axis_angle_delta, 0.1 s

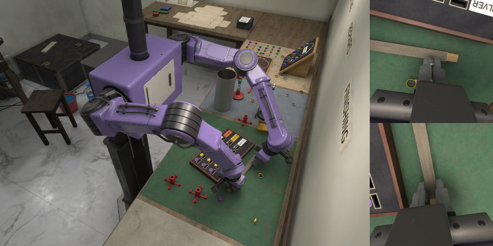R 473 -34 17, 5 25 -97, 98 -21 0, 19. L 524 118 31, -29 6 -95, 22 98 -1, 5. Base. Camera 563 -606 930, -34 62 -70, 88 47 -1

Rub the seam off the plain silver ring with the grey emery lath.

right position: 0.1 -0.1 0.0; rotation: 0.08 0.09 -0.99 0.5; gripper: 0.0
left position: -0.9 -4.5 -0.2; rotation: 0.45 0.88 -0.15 1.9; gripper: 0.0
base: 0.0 0.0 0.0
